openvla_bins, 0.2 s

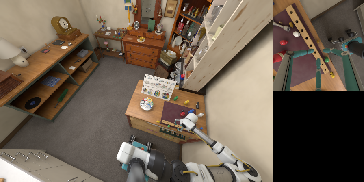R 467 394 1017, 0 55 84, -97 20 -13, 38, tips 0 -25 199, 22 13 199, -22 13 199. Base. Camera 1972, -1 -55 -83

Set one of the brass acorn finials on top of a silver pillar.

137 148 144 128 128 128 54 128 128 128 128 128 128 128 128 128 128 128 128
